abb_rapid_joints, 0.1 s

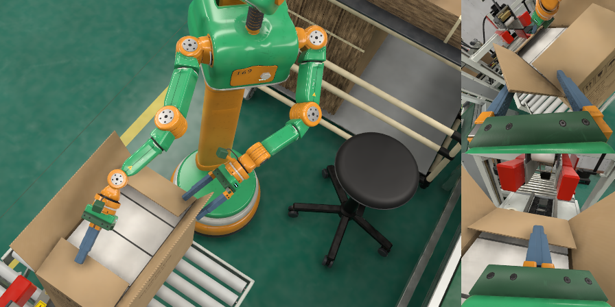R joints 84 17 114 45 147 23 -79, 549 -549 1004, 71 -54 -44, -61 -79 0, 0. L joints 60 -8 -69 62 -120 26 -37, 458 -236 1022, 38 -85 -36, -87 -20 -44, 80. Torso joints 842. Camera 1079 -425 2481, -46 20 -87, 21 97 11
T_ROB_R: MoveAbsJ [84.3,17.1,114.5,45.0,147.4,22.8,-79.1], vmax, fine, tool0;
T_ROB_R: g_MoveTo 0.0;
T_ROB_L: MoveAbsJ [59.9,-7.9,-69.3,61.8,-120.0,26.4,-36.9], vmax, fine, tool0;
T_ROB_L: g_MoveTo 80.0;
Set_torso [842.3];

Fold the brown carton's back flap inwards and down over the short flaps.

T_ROB_R: MoveAbsJ [82.4,17.0,114.1,44.5,150.0,22.7,-80.0], vmax, fine, tool0;
T_ROB_R: g_MoveTo 0.2;
T_ROB_L: MoveAbsJ [59.6,-10.0,-70.9,59.2,-120.9,24.4,-39.3], vmax, fine, tool0;
